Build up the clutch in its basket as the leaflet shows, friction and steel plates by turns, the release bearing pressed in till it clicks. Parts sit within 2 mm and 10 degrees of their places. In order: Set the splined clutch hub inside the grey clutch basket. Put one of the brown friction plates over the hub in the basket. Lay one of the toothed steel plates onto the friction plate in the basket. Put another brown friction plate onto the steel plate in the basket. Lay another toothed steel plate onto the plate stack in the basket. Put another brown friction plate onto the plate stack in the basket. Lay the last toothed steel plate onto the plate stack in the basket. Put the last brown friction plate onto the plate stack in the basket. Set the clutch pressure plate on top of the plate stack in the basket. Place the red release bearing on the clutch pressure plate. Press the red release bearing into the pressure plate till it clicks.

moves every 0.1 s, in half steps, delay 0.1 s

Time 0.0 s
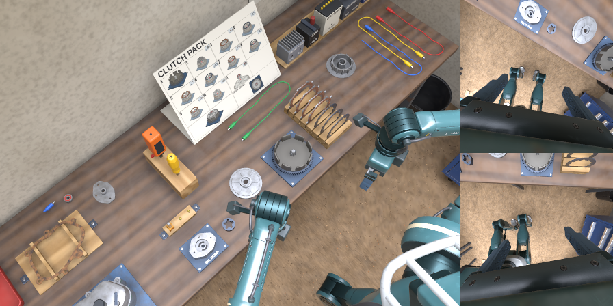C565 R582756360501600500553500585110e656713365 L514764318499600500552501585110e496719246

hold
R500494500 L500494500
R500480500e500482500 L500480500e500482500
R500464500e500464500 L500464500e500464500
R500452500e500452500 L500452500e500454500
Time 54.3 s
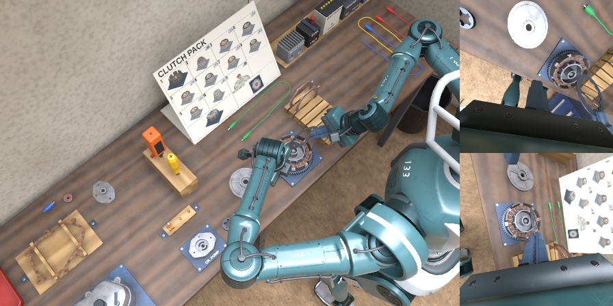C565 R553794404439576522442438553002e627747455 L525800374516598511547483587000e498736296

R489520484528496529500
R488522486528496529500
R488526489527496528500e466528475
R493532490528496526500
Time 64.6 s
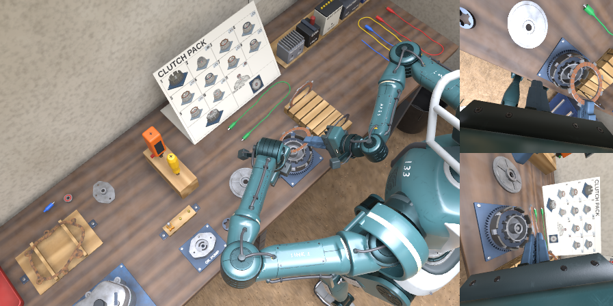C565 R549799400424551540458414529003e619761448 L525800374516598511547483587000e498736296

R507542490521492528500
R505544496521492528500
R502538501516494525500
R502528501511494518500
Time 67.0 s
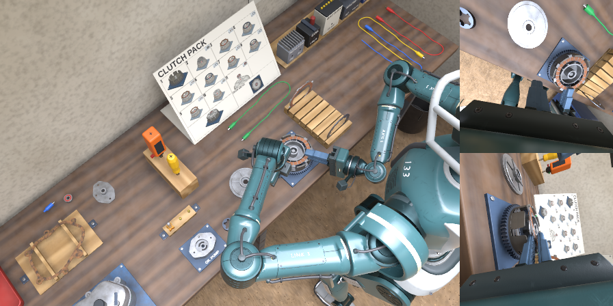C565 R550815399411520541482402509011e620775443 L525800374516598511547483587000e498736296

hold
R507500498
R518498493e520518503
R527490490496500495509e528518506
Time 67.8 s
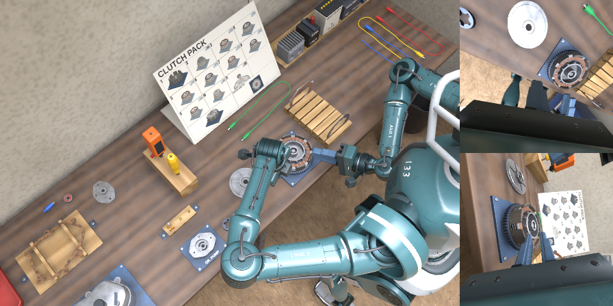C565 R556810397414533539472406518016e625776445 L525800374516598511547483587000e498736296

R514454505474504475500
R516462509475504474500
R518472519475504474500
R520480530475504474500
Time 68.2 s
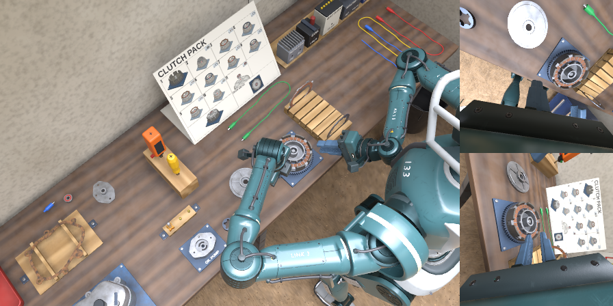C565 R559802399423555534456417536016e628770450 L525800374516598511547483587000e498736296

R524486538475504474500e551458536
R524490541472504474500
R524492541472504474500
R524492541475504474500
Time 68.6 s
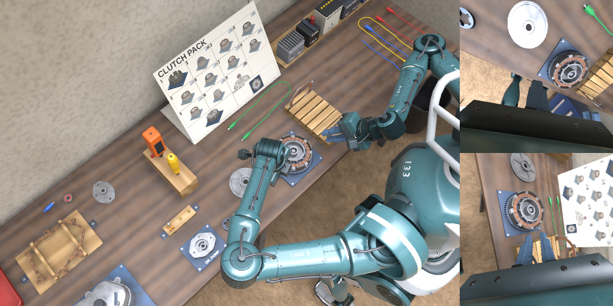C565 R564799406437574523444436552016e638762456 L525800374516598511547483587000e498736296

R526492539475504474500
R527492540475504474500
R531494538472504474500
R536500539472504474500
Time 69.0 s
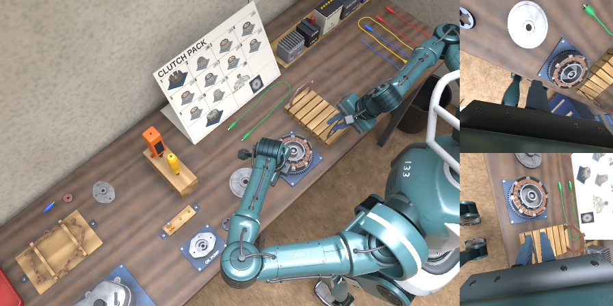C565 R570797415453588510435458563016e649756460 L525800374516598511547483587000e498736296

R538506539475504474500
R540508540475504474500
R543510540475504474500
R539510534475504476500
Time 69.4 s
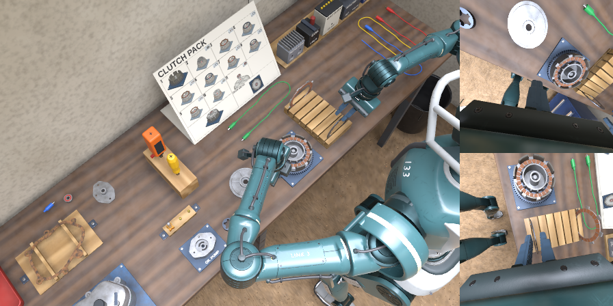C565 R578798423470595493432484571016e659754461 L525800374516598511547483587000e498736296

R531508526482504481500
R518504516490502487500
R507500508
hold
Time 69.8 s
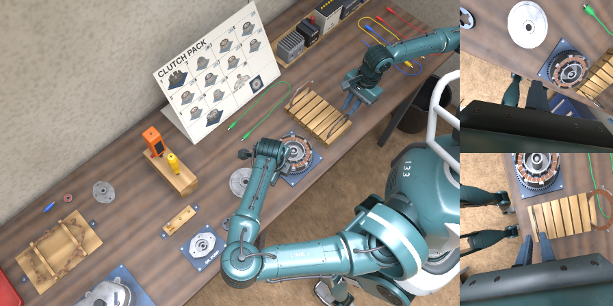C565 R583800428481597482432500574016e665753461 L525800374516598511547483587000e498736296

R500500500
hold
R498506499
R495518496
R494530495499500502500
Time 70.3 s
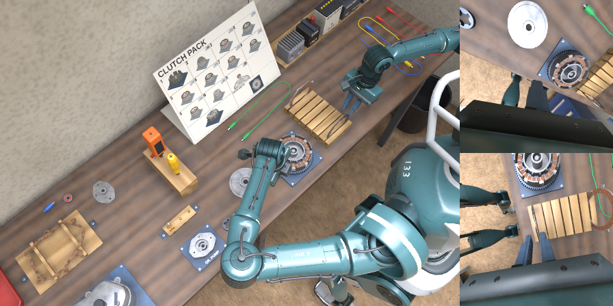C565 R583800428481597483432500574016e664753461 L525800374516598511547483587000e498736296

R490538493
R492536494
R495526494
R497514498
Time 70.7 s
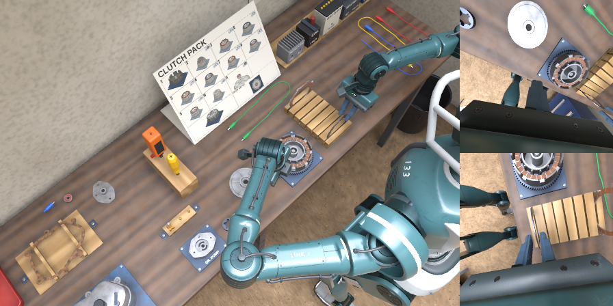C565 R582807426481597482432500574016e663757460 L525800374516598511547483587000e498736296

R498506499
hold
hold
R500500500500500500484
hold
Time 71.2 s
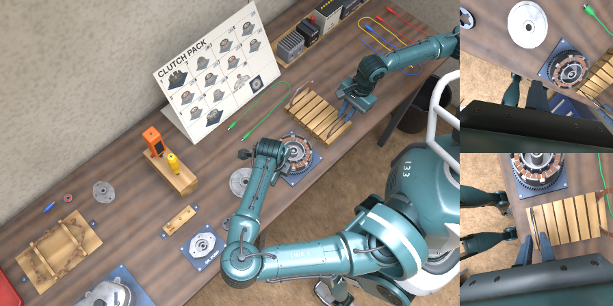C565 R581809426481597482432500574016e663758460 L525800374516598511547483587000e498736296

hold
hold
R500496500
R500478500e502484504
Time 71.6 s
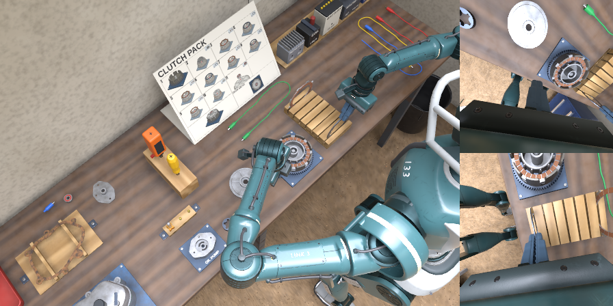C565 R581809426481597482432500574002e663758460 L525800374516598511547483587000e498736296

R501458498
R503448500
R501450498
R500468500
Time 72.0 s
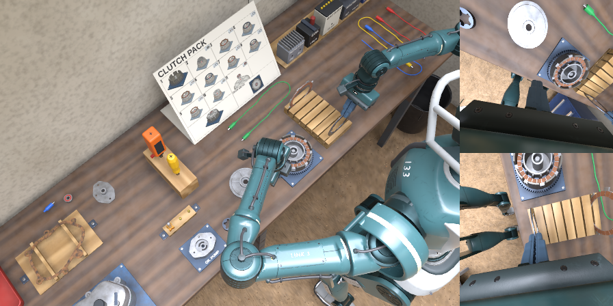C565 R581802426481597482432500574002e663754461 L525800374516598511547483587000e498736296

hold
hold
R500500500
R498498499
R488486489
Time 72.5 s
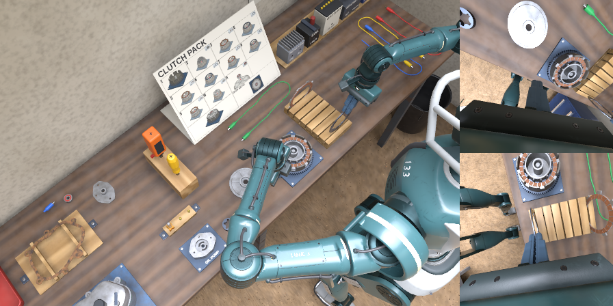C565 R581798426481597482432500574002e662752461 L525800374516598511547483587000e498736296

R474474475
R454462455503500502500
R440458440506498505500
R434466431510498510500
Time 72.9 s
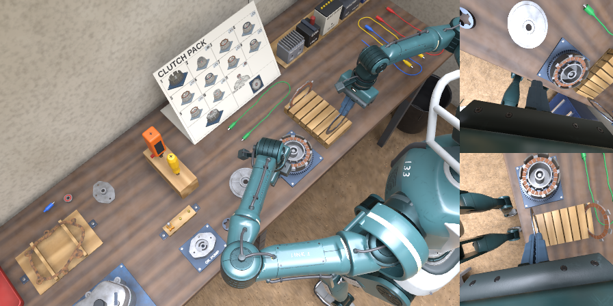C565 R576793421480597483432499574002e654751461 L525800374516598511547483587000e498736296

R436480429514498515500e412480484
R447494440518498519500
R460502457523496522500
R475508474524496525500
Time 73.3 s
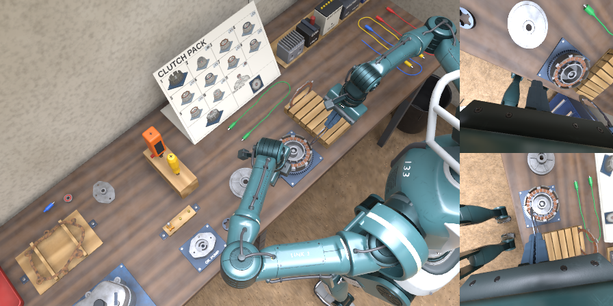C565 R563788408471596493432485572002e636747458 L525800374516598511547483587000e498736296

R482512484525496526500
R486514489525496526500
R487516490525496526500
R487516490525496526500
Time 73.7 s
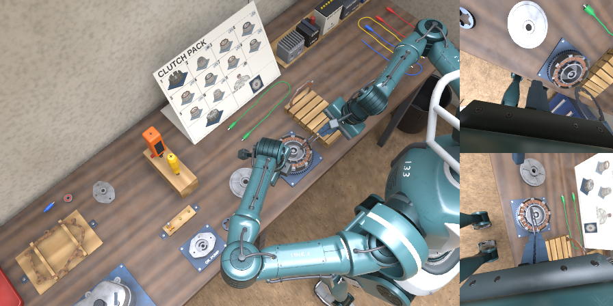C565 R558790403454588509435460565002e631748456 L525800374516598511547483587000e498736296

R486518489528496526500
R484518491528496526500
R484518491525496526500
R483518492525496526500
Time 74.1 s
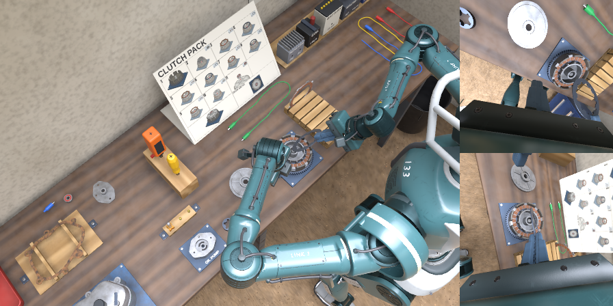C565 R555794401438575523443437552002e626751454 L525800374516598511547483587000e498736296

R483518492527496528500e472520481
R482520494527498528500e470520480
R484522495525498526500
R488528496526496525500
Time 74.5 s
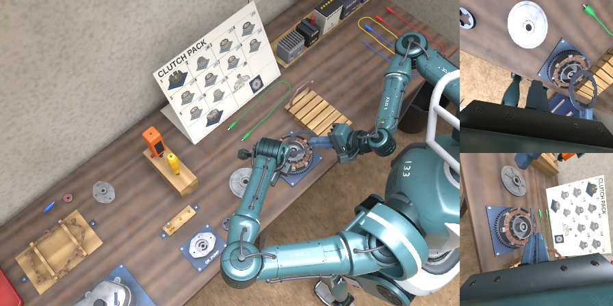C565 R552798400424556534456418537002e621756450 L525800374516598511547483587000e498736296

R492534497528496526500
R497542498527496528500
R501546498525496526500
R503540500520498520500
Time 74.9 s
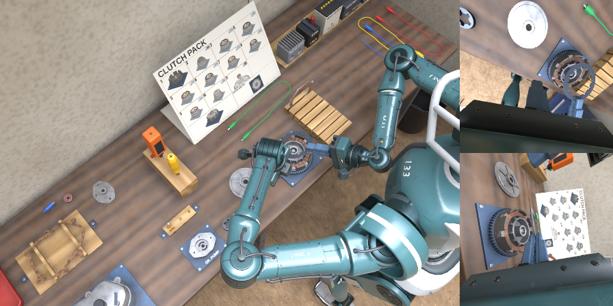C565 R550805399415533540472406519002e617763446 L525800374516598511547483587000e498736296

R501530498515498514500
R500516500508498509500
hold
R500498500500500500500
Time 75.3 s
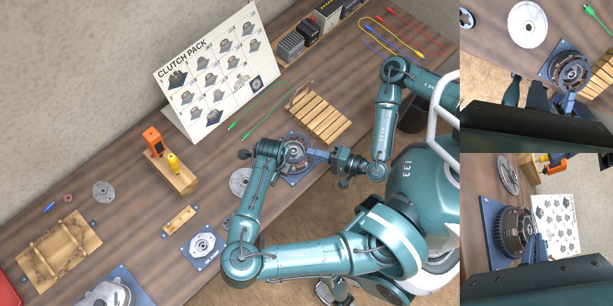C565 R551812398411518541483402508002e615769442 L525800374516598511547483587000e498736296

R500498500
hold
R500500500
Re509512502
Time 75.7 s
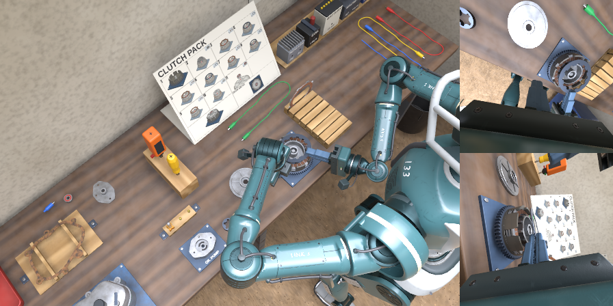C565 R551812398411519541483402508002e615769442 L525800374516598511547483587000e498736296

R498502499
R497506500500498500500e518518503
R497508500e519516504
R499512502e519520502
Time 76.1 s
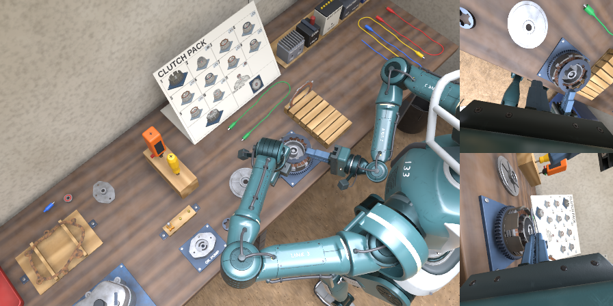C565 R550812398411519541483402508002e617772443 L525800374516598511547483587000e498736296

R500514500e516522499
R500514500e516522499
R500510500e513516500
Re507508500
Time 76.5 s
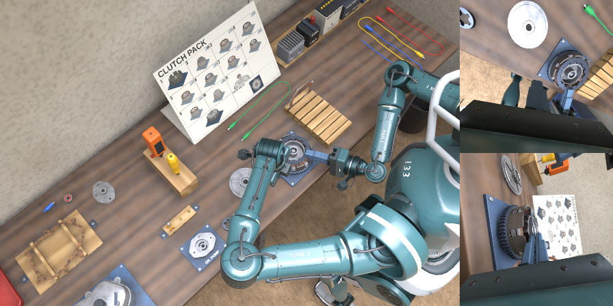C565 R550815398410519540483402508002e621776443 L525800374516598511547483587000e498736296

R500502500
hold
hold
R500500500500500500510
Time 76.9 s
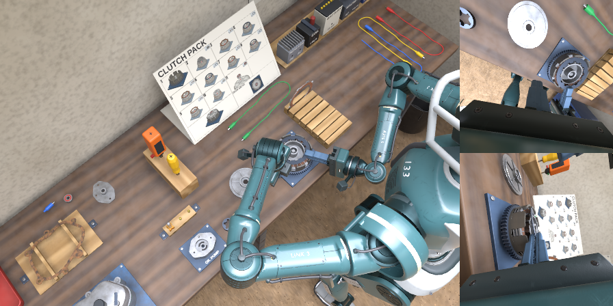C565 R550816398410519540483402508002e622777443 L525800374516598511547483587000e498736296

R500500500500500500507
R503500500
R511500496
R523494490498500499509e516512502
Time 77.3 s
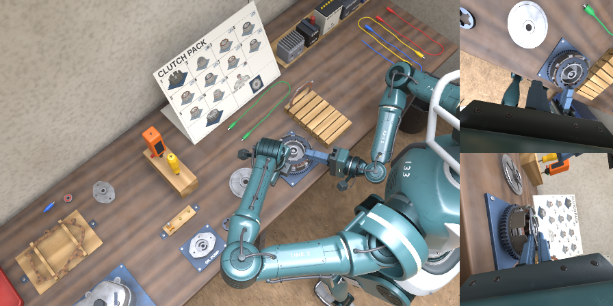C565 R550815398410519540483402508007e622777443 L525800374516598511547483587000e498736296

R528482489494502491500e520508507
R528470493488504483500e514496511
R523462500482508477500e506484515
R515456504480510473500e499476514
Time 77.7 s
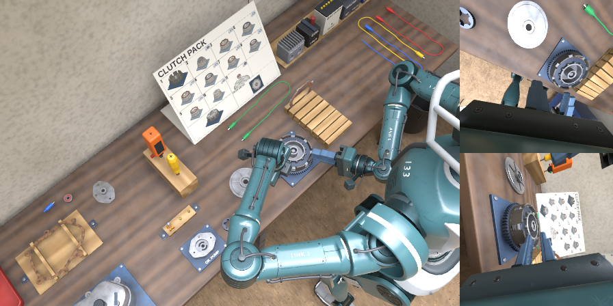C565 R556811397413529540475404514016e625778444 L525800374516598511547483587000e498736296

R512454507480510470500
R509458512478508469500
R503466530477508470500
R494476548477508470500
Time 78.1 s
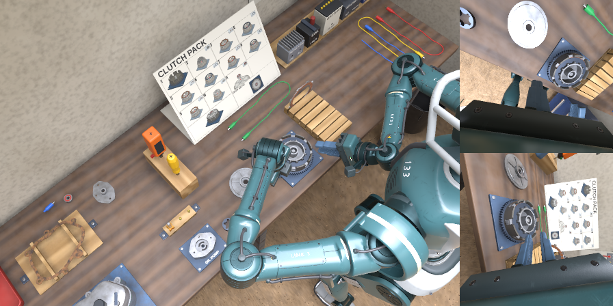C565 R558802399425552540457415530016e625773447 L525800374516598511547483587000e498736296

R489484562478510469500
R484488571478510469500
R482488574477508470500
R484488575477508470500
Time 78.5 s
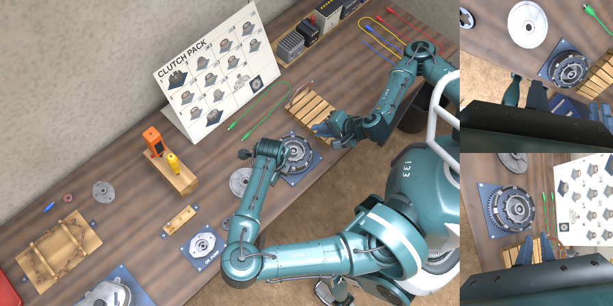C565 R555799412442573535442432546016e631766453 L525800374516598511547483587000e498736296

R485488574477510470500
R485488574478510469500
R486492572478508469500
R489494574477508470500
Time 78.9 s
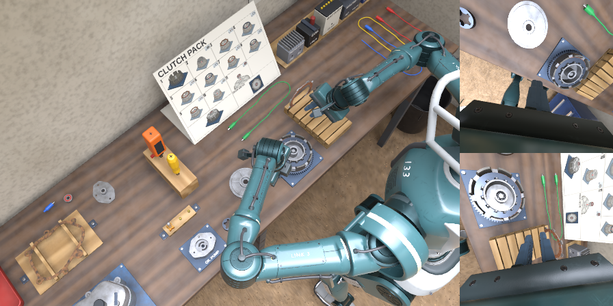C565 R552797428462589525433455559016e635759456 L525800374516598511547483587000e498736296

R495500574479510472500
R498504573479510472500
R498508573480510470500
R498508573480508470500
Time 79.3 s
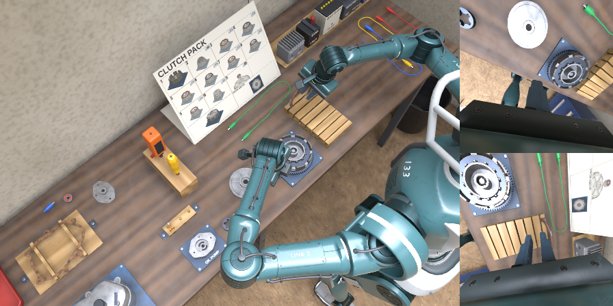C565 R551797444483598511431480569016e632755456 L525800374516598511547483587000e498736296

R498506559482506477500
R500504543488506483500
R502500524494504491500
hold
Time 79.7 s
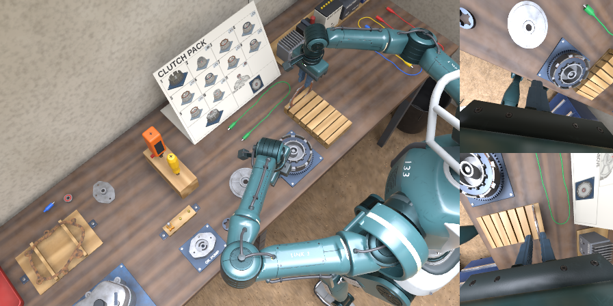C565 R551798455500600500432500574016e626753454 L525800374516598511547483587000e498736296

hold
hold
R500514500
R500526500502500501500
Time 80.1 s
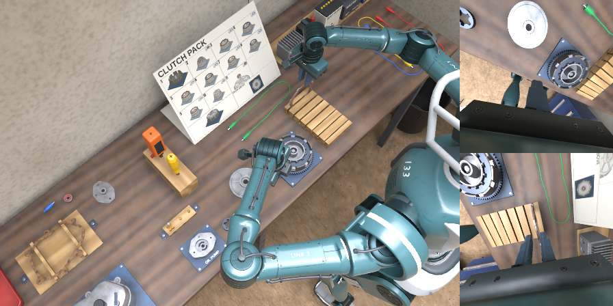C565 R551798455500600500432500574016e625753453 L525800374516598511547483587000e498736296

R502536501e506508502
R502540501e504510501
R502534501
R500522500
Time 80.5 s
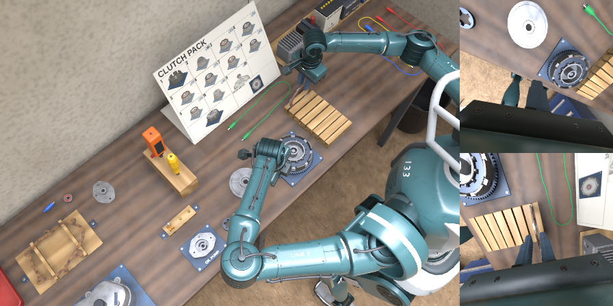C565 R551806455500600501432499574016e626755454 L525800374516598511547483587000e498736296

R499508502
hold
hold
R500500500500500500484
hold
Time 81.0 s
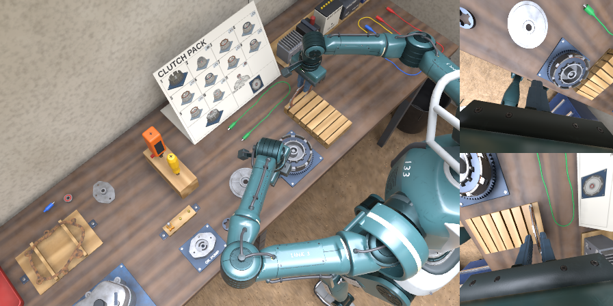C565 R551808455500600501432499574016e626756453 L525800374516598511547483587000e498736296

hold
hold
hold
hold
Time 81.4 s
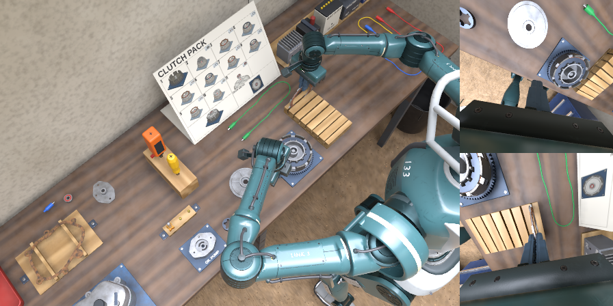C565 R551808455500600501432499574003e626756453 L525800374516598511547483587000e498736296

R500496500
R500478500
R501458498
R501448498
R501452498
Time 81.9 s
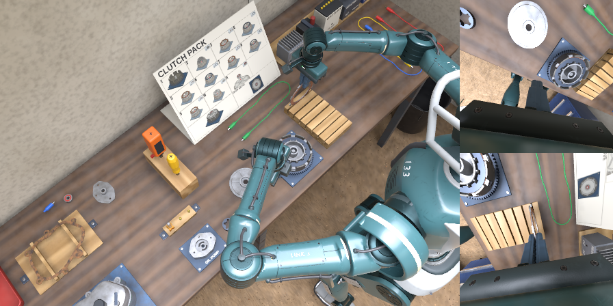C565 R551802455500600501432499574003e626754454 L525800374516598511547483587000e498736296

R500468500
hold
hold
hold
R487488488
